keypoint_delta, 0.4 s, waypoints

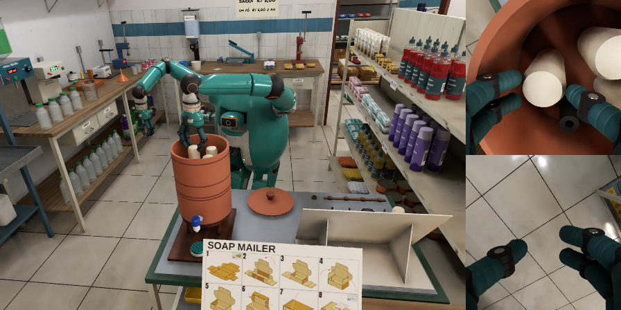R -510 686 1582, 0 100 1, 79 0 -61, 28, tips 0 -23 145, 12 22 146, -12 22 147. L -165 500 1024, -7 99 9, 81 11 -58, 39, tips 0 29 146, 12 -27 147, -12 -27 147. Base. Camera 1666, -2 47 88, 100 4 0

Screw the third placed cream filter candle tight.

R500500500497500503504500497t500500500i500500500m500500500 L500505501516498536485503463t500500500i500499500m500500500
